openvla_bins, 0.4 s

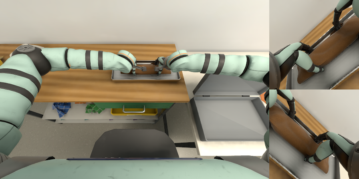R 134 -119 615, -14 45 88, -7 -89 44, 56, tips 13 7 105, 18 75 105, 4 76 105. L 0 -118 614, 14 45 88, -4 89 -44, 54, tips 13 -8 105, 18 -74 106, 4 -74 105. Base. Head 0 55. Camera 1354, 0 -47 -88

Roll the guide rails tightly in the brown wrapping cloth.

128 130 128 128 128 128 124 129 145 122 127 115 125 128 121 127 128 129 128 128 128 128 121 129 115 122 128 137 125 128 133 127 128 128 128 128 128
